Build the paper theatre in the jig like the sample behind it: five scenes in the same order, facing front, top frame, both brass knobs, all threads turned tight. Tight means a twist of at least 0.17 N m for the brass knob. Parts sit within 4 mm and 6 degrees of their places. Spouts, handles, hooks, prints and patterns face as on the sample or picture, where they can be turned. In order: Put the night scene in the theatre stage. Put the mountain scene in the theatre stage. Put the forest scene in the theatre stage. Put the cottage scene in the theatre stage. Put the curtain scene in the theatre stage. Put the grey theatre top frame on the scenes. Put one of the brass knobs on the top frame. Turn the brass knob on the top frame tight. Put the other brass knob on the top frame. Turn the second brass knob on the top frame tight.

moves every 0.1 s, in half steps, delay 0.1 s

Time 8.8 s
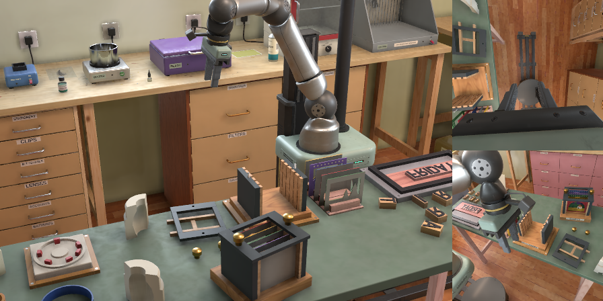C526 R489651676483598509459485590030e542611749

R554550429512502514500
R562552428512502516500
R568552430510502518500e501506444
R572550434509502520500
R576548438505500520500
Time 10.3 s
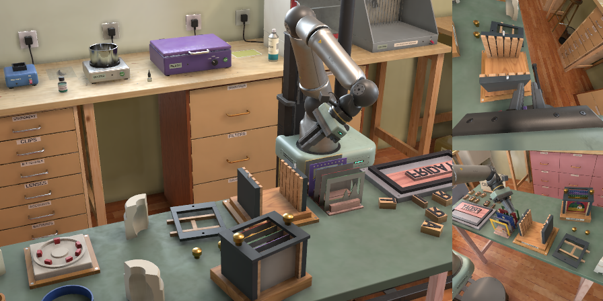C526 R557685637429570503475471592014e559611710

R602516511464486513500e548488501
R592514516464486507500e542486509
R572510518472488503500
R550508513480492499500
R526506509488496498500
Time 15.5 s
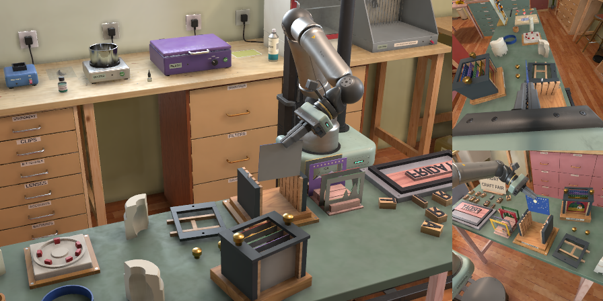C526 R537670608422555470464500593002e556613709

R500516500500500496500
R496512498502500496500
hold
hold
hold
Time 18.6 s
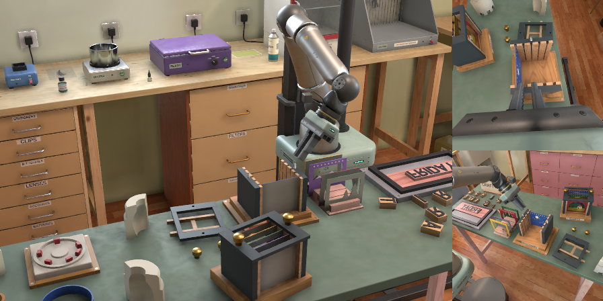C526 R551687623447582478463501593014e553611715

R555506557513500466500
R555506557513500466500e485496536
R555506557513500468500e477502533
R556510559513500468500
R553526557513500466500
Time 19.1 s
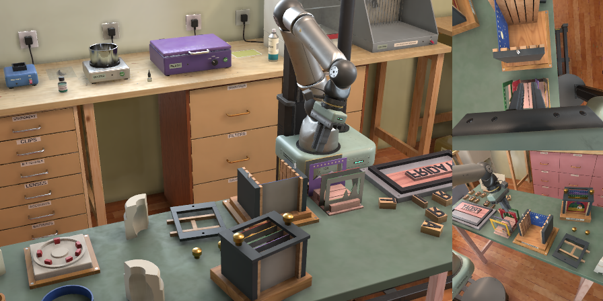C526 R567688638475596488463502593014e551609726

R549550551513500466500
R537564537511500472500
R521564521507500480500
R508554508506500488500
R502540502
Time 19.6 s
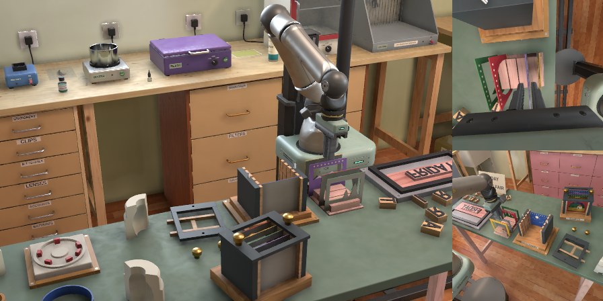C526 R577702648500600497464503593014e541613727

R500526500
hold
hold
hold
R500500500500500500496
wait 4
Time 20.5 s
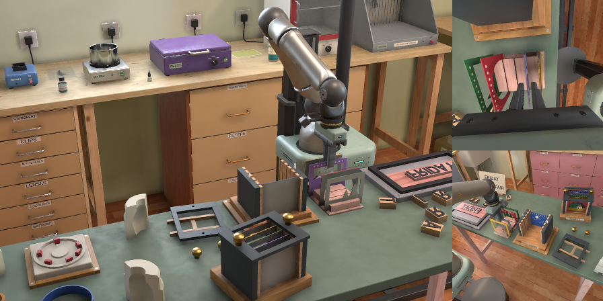C526 R577707648501600498464502593014e539615725

hold
R500500500500500500497
hold
R500500500500500500497
hold
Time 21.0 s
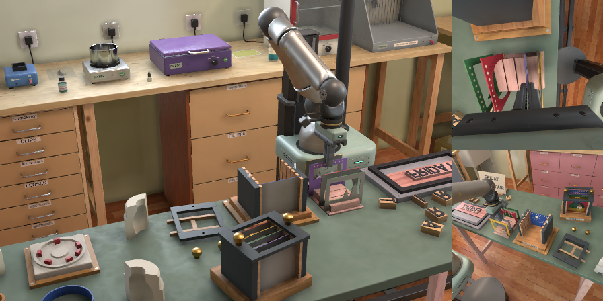C526 R577707648501600498464502593003e539615725

R500490500
R500474500
R500452502
R500428500500500500506
R500412500502500500500
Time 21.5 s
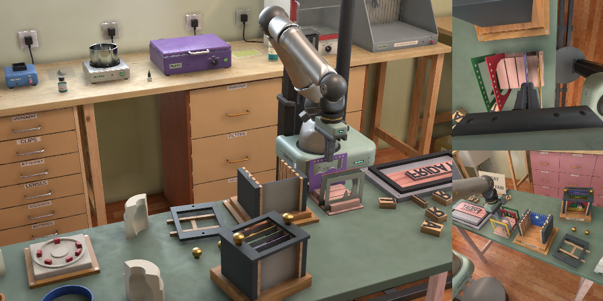C526 R577701648501600498464502593001e539614727

R498402500504500502500
R498400500504510502500
R498404498502530500500
R488420488500554500500
R473442477500574502500
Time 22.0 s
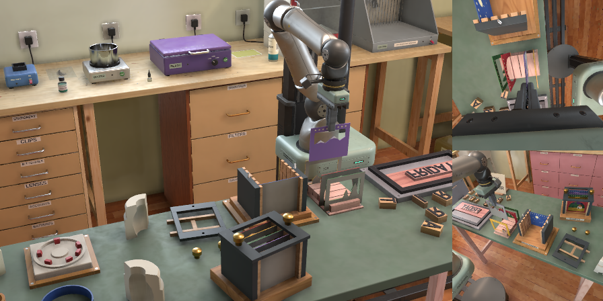C526 R577675648500600500474500596001e545610733

R463466469500586502500
R459486465500588500500
R457498465498588500500
R459500465498588502500
R461500467498588502500e501504472
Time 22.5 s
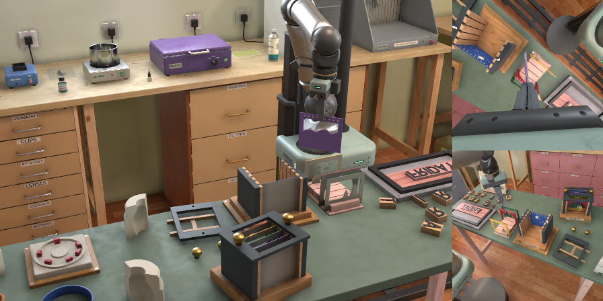C526 R567666640500600500550500587001e558606730

R461502467498588502500e493508472
R461502469498588500500e493508472
R463500469498588500500e493508472
R461500469498588500500e491510470
R461500469496588502500e491512470
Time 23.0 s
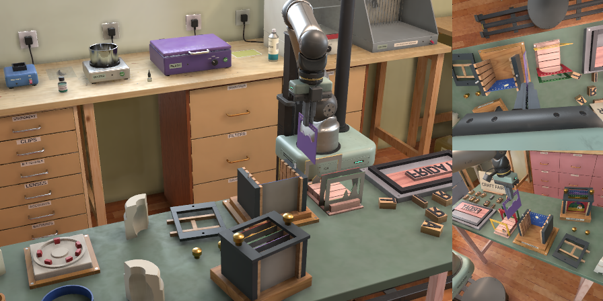C526 R556666631498600499598502520001e557607722

R461500467496588502500
R459500465496588500500
R457500463496588500500
R455500461496588500500
R453504461496582500500e481524458
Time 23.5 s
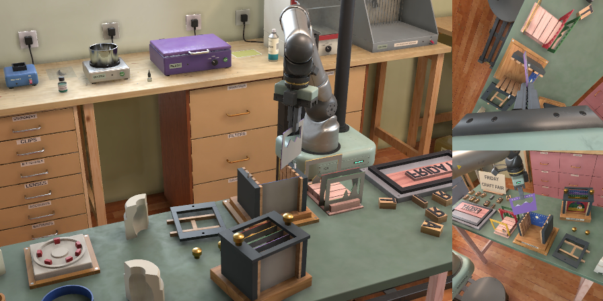C526 R545666622497600499580502440001e555611713

R453512461498572500500
R461520471498550500500
R482528482498522500500
R494524496
R498512498
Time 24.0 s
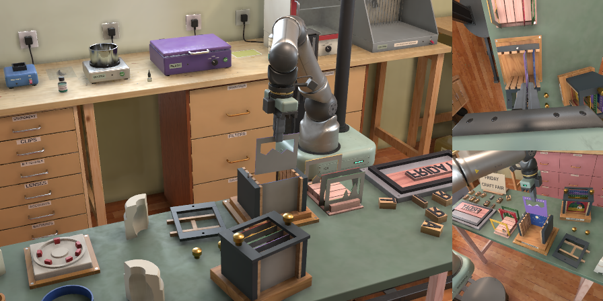C526 R534670613496600498537500407001e551617703

R500502500500500500500
hold
hold
R502506502
R504514502
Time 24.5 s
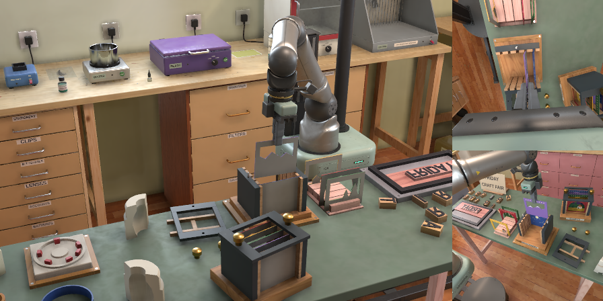C526 R534672613496600498536500407001e551617703

R502514500502500498500
R498510498502500496500
R496506498
hold
hold
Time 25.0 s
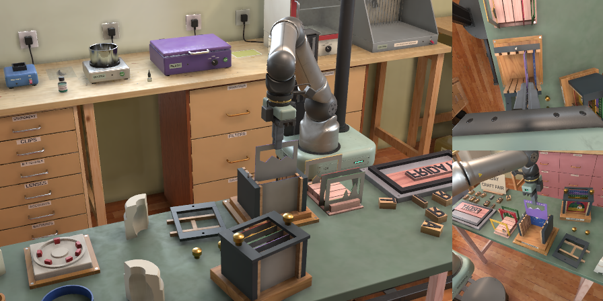C526 R534674613498600499536500407001e550618703

R500514500502500498500
R498532498
R498562498502500498500
R498584500500500498500e482512496
R498590500e480512497
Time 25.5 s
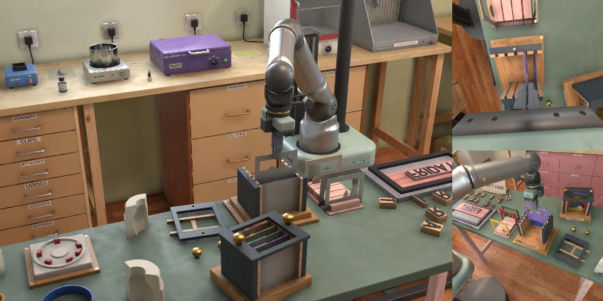C526 R534685613500600501536501407001e548619702

R500580500e484512492
R502556500
R500532500
hold
R500502500
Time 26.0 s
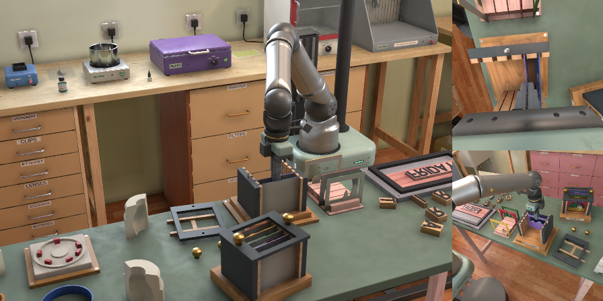C526 R534700613500600500536500407001e545622701

hold
hold
R500500500500500500512
hold
hold
hold
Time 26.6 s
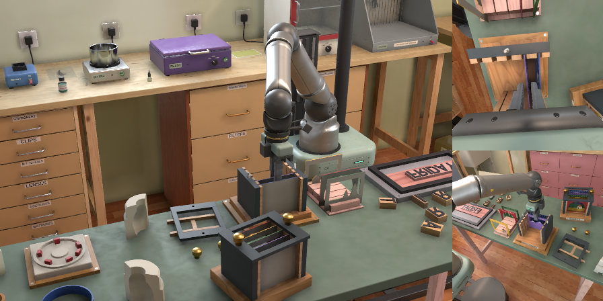C526 R534700613500600500536500407013e545622701

R500492500
R500476500
R506456502500484504500
R518442504498456512500
R536448507497436520500
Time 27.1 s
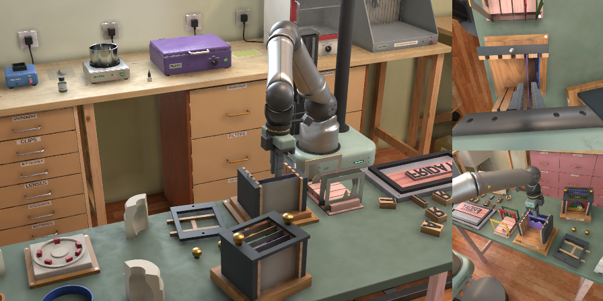C526 R535694613498600500545501411013e546621702

R550470513499426524500e533468533
R558490515503422526500e531472529
R554498513505422528500e533476525
R554498513509424528500e532480519
R552498513513426530500e530484515
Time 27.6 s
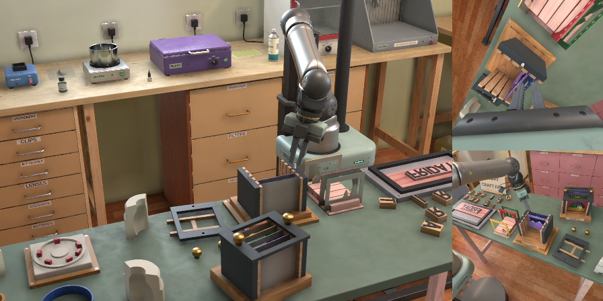C526 R549688616476597492591519462013e555613709

R550498511515426530500
R548498511519428532500
R548496513521430533500
R548496511525430533500
R548496511527432535500e516498494
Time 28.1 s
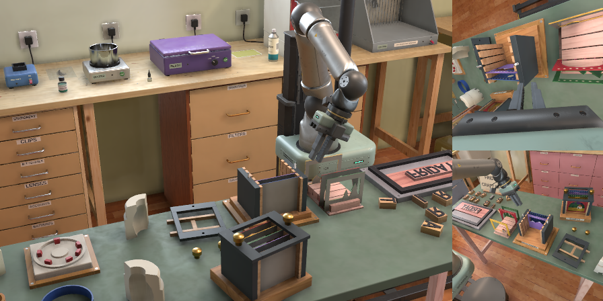C526 R563687620456588484582547533013e564609712

R548498511531434535500
R548498513533436537500
R550498513535438539500
R552502511539440539500
R552510511541444541500e513516460
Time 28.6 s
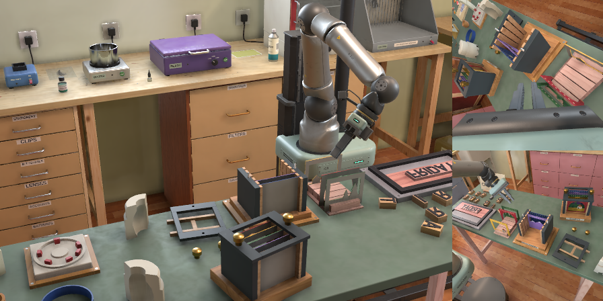C526 R576686623439576477526547585013e569609709

R548524511543446543500e511522450
R540544511545448543500e512530440
R526554505543456539500
R512558502535466531500
R504554502522478519500
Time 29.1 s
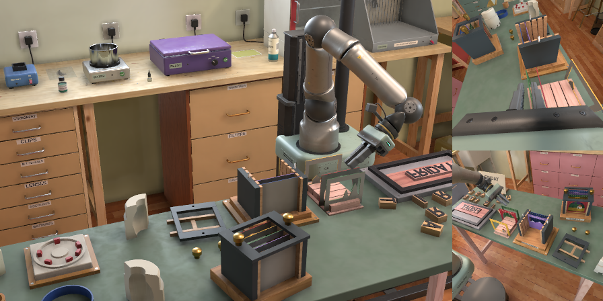C526 R587696625425560472471507595013e573615695

R500542502510490508500
R500526500
R500512500
hold
hold
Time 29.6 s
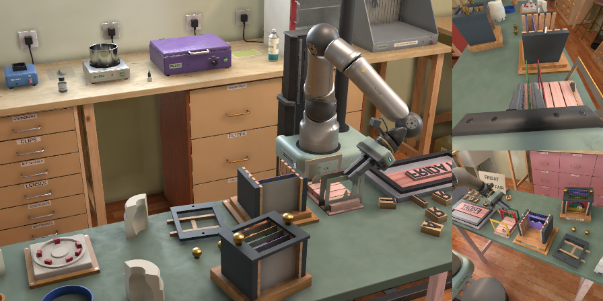C526 R587705625423557471463498593013e574620688

R500500500500500500496
hold
R500500500500500500497
hold
R500496500500500500497
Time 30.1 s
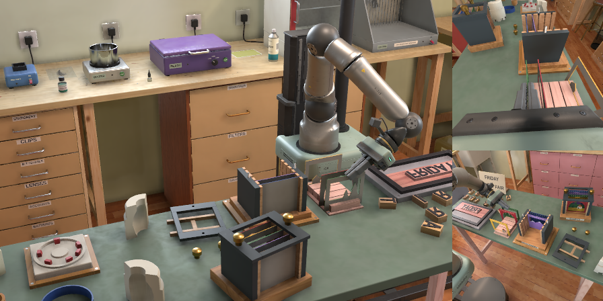C526 R587705625423557471463498593002e574620688

R500484498
R500468498e494490514
R498446498500500500506e495482528
R494428498e499472542
R492412498498502502500e503468552
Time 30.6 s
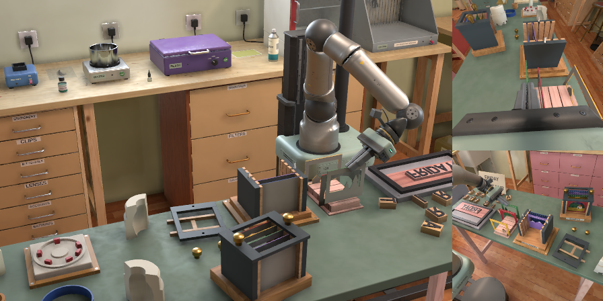C526 R587695625423557471463498593002e573617692

R488406496e505468554
R484404496498500502500e503470556
R476406495e503472554
R452424493498500502500e499476554
R430444492e495480554
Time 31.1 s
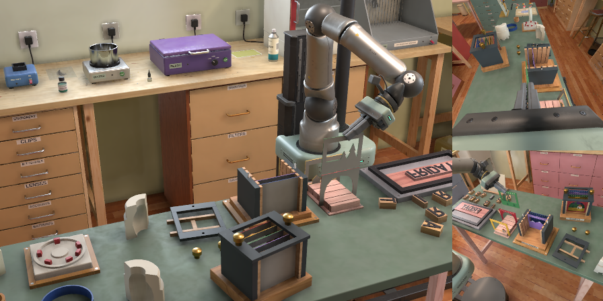C526 R582670624422556471464499593002e574609707

R412468490498500502500e493484548
R404488490e491488538
R402498490498500502500e489492532
R404500490e489494526
R404500490e489496520
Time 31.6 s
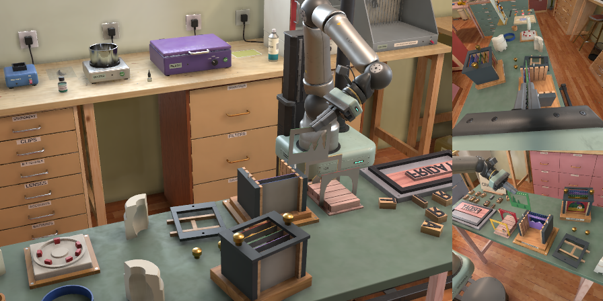C526 R556664621422554470464499593002e572605719

R404500490498500502500e486498514
R416508492e484500506
R434516494e482502500
R462524495e484504494
R484526498e488506492
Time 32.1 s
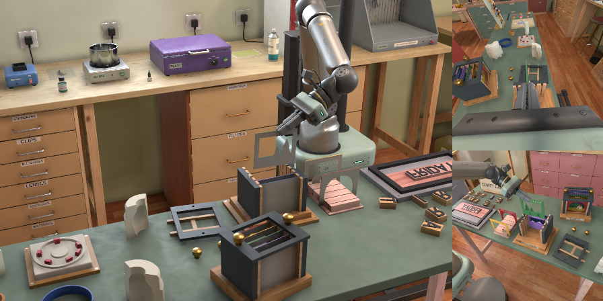C526 R534666619421553470464500593002e568605722

R496518500e494504496
Re498500498
R502500500
hold
R502502500
R504508500
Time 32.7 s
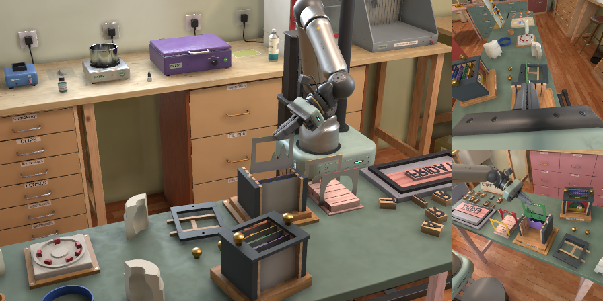C526 R533669619421553470464500593002e566606720

R504514502
R502514502500498498500
R498512500500498494500
hold
R498502498
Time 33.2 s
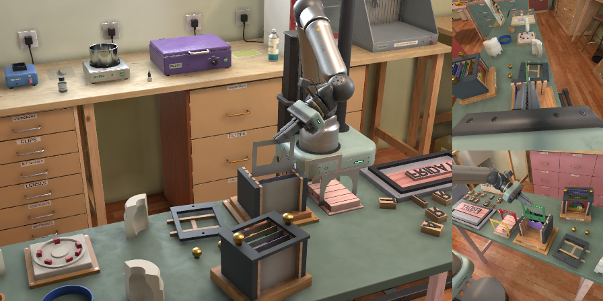C526 R534672619422555469463501593002e566606720

hold
hold
R498516500500500500500
R496534498502500498500
R498562498
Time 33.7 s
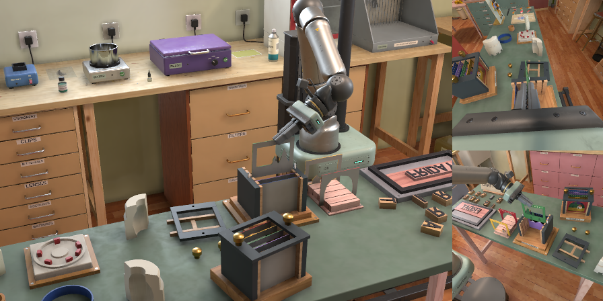C526 R533674619423555469463501593002e565606720

R498584500e465522461
R500590500500500498500e461528457
R500582500
R502556500
R500532500
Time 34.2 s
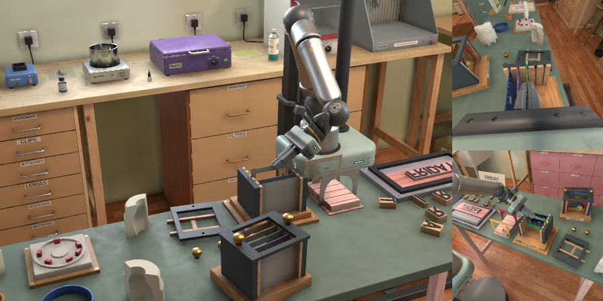C526 R533694619424557470463501593002e557612710

R500512500
hold
hold
R500500500500500500512
hold
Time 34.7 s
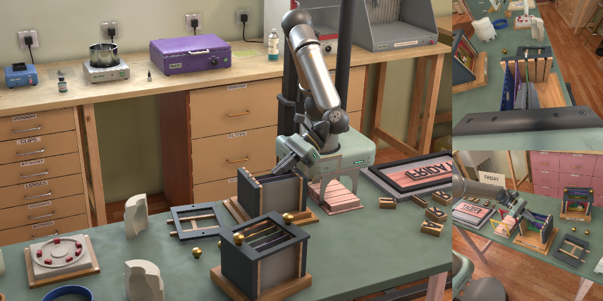C526 R533699619424557470463501593002e556613708

hold
hold
R500498500
R500484500
R502468502
R512448510
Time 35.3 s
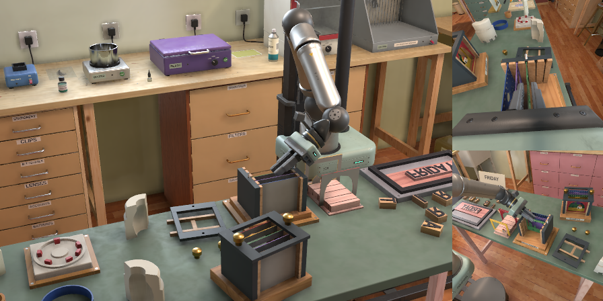C526 R533696619424557470463501593014e557613709

R527438521502500500500
R549456541e543472547
R565482556502500498500e547474545
R574496564e553476545
R576500564502502498500e557480545
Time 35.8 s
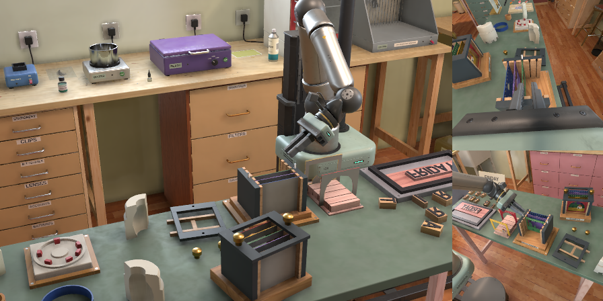C526 R545686629424558470463500593014e567605720

R574502564504502498500e559484545
R576500564
R576504564502500498500
R574512562504500498500
R563534554
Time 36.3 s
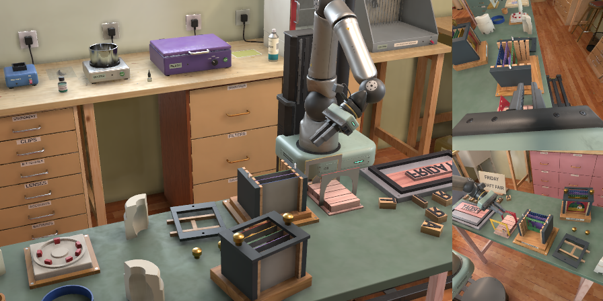C526 R566687647425559471463499593014e585601733

R549556543502502498500
R529566523
R512562508e440520417
R502550500e454520431
R500534500e473514455
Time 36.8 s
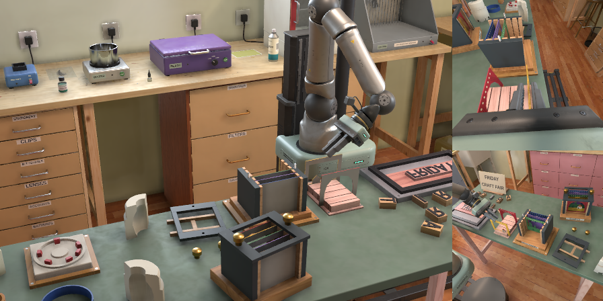C526 R575701654425560472464498593014e579603723

R502518502
R500506500
hold
hold
R500500500502500500496
hold
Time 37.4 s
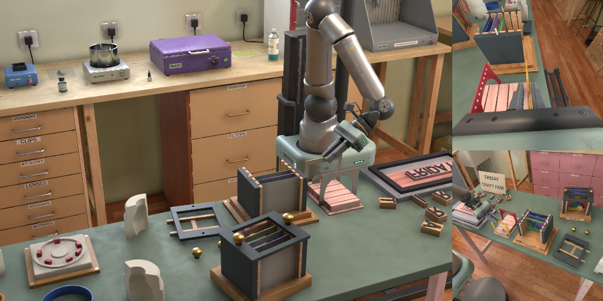C526 R576705655425560473464498593014e575605717

R500500500500500500497
hold
R500498500500500500497
R500484498
R500468498
